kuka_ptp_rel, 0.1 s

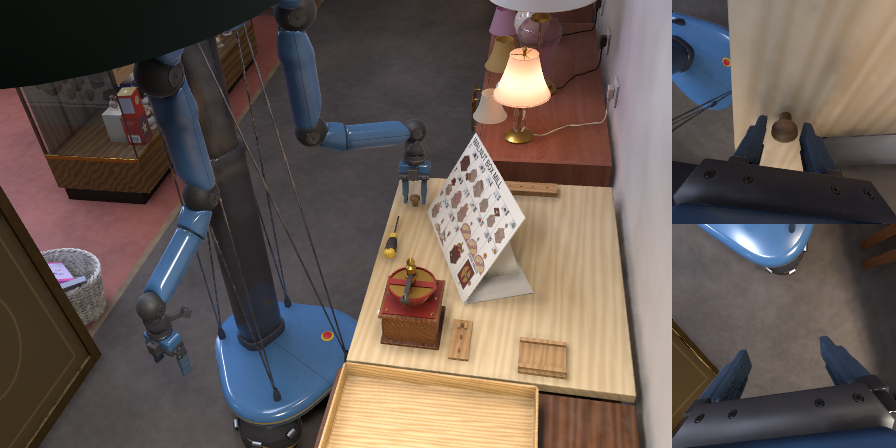R joints 77 -10 71 0 -62 0, 132 -448 702, 0 0 -100, 98 22 0, 94. L joints 54 -6 91 14 -90 -111, 295 418 828, 14 -21 -97, 83 55 0, 46. Torso joints 807. Base. Camera 1433 -910 2111, -60 52 -61, 71 70 -10

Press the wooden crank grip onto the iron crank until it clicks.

L: GRIP(5.9)
